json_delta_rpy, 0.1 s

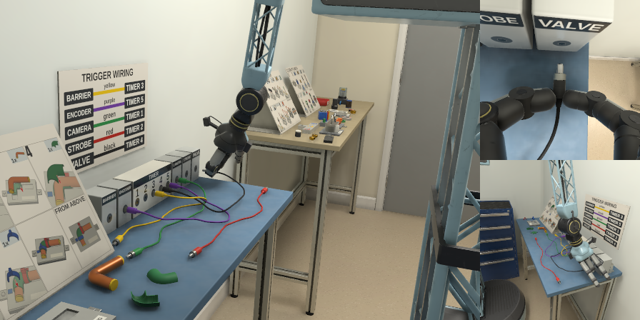R 576 -554 900, 43 -14 -89, -6 -99 13, 7, tips 0 -17 158, 30 125 157, 0 13 161, -30 126 156. Camera 48 921 1350, 28 -93 -25, -95 -30 6

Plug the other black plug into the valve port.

{"arm": {"position": {"x": 6.9, "y": -1.0, "z": 0.8}, "rotation": {"roll": 0.2, "pitch": -0.5, "yaw": 0.0}, "grip": 0.00}}
